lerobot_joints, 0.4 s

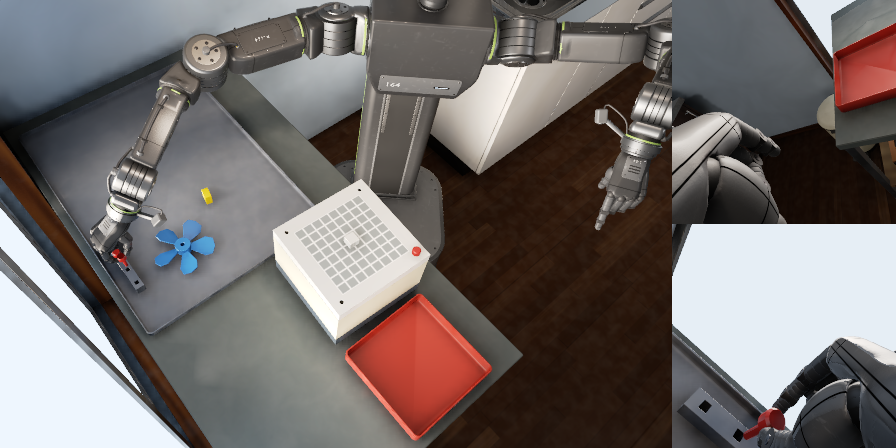R joints 100 64 -119 53 81 -47 43, 576 -633 86, 0 0 -100, 70 -71 0, 6, tips 13 26 104, 13 51 105, 6 38 53, -8 36 47, -18 35 43. L joints 144 70 -124 107 99 -67 20, 502 320 290, 0 0 -100, -97 26 0, 61, tips 13 11 103, 13 -89 104, 5 -36 63, -8 -33 56, -18 -33 50. Torso joints 625. Base. Camera 1111 -197 1138, -53 1 -85, -5 100 5
{"right_j1.pos": 100.3, "right_j2.pos": 64.4, "right_j3.pos": -118.6, "right_j4.pos": 53.0, "right_j5.pos": 80.7, "right_j6.pos": -47.4, "right_j7.pos": 43.1, "right_grip.pos": 7, "right_thumb_x.pos": 13.2, "right_thumb_y.pos": 26.1, "right_thumb_z.pos": 103.8, "right_index_x.pos": 13.0, "right_index_y.pos": 50.9, "right_index_z.pos": 105.3, "right_middle_x.pos": 5.6, "right_middle_y.pos": 37.7, "right_middle_z.pos": 52.8, "right_ring_x.pos": -8.5, "right_ring_y.pos": 35.8, "right_ring_z.pos": 46.7, "right_little_x.pos": -18.3, "right_little_y.pos": 35.2, "right_little_z.pos": 42.9, "left_j1.pos": 143.9, "left_j2.pos": 70.2, "left_j3.pos": -124.3, "left_j4.pos": 106.8, "left_j5.pos": 98.7, "left_j6.pos": -66.5, "left_j7.pos": 19.7, "left_grip.pos": 75, "left_thumb_x.pos": 12.7, "left_thumb_y.pos": 10.6, "left_thumb_z.pos": 103.2, "left_index_x.pos": 13.1, "left_index_y.pos": -88.9, "left_index_z.pos": 103.9, "left_middle_x.pos": 4.8, "left_middle_y.pos": -36.4, "left_middle_z.pos": 62.8, "left_ring_x.pos": -8.5, "left_ring_y.pos": -33.4, "left_ring_z.pos": 55.6, "left_little_x.pos": -17.7, "left_little_y.pos": -33.2, "left_little_z.pos": 50.2, "t1.pos": 625.1, "forward.pos": 0.0, "left.pos": 0.0, "turn_left.pos": 0.0}

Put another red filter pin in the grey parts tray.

{"right_j1.pos": 98.2, "right_j2.pos": 64.6, "right_j3.pos": -118.4, "right_j4.pos": 53.0, "right_j5.pos": 80.6, "right_j6.pos": -44.2, "right_j7.pos": 44.4, "right_grip.pos": 0, "right_thumb_x.pos": 14.5, "right_thumb_y.pos": 39.9, "right_thumb_z.pos": 99.5, "right_index_x.pos": 15.0, "right_index_y.pos": 38.2, "right_index_z.pos": 100.7, "right_middle_x.pos": 5.5, "right_middle_y.pos": 37.3, "right_middle_z.pos": 53.5, "right_ring_x.pos": -8.6, "right_ring_y.pos": 35.2, "right_ring_z.pos": 47.1, "right_little_x.pos": -17.9, "right_little_y.pos": 34.8, "right_little_z.pos": 43.3, "left_j1.pos": 143.9, "left_j2.pos": 70.2, "left_j3.pos": -124.3, "left_j4.pos": 106.7, "left_j5.pos": 98.7, "left_j6.pos": -66.5, "left_j7.pos": 19.7, "left_grip.pos": 75, "left_thumb_x.pos": 12.6, "left_thumb_y.pos": 10.3, "left_thumb_z.pos": 103.3, "left_index_x.pos": 13.2, "left_index_y.pos": -89.1, "left_index_z.pos": 104.2, "left_middle_x.pos": 4.8, "left_middle_y.pos": -36.4, "left_middle_z.pos": 62.7, "left_ring_x.pos": -8.5, "left_ring_y.pos": -33.5, "left_ring_z.pos": 55.3, "left_little_x.pos": -18.1, "left_little_y.pos": -32.8, "left_little_z.pos": 50.9, "t1.pos": 625.1, "forward.pos": 0.0, "left.pos": -0.1, "turn_left.pos": 0.0}
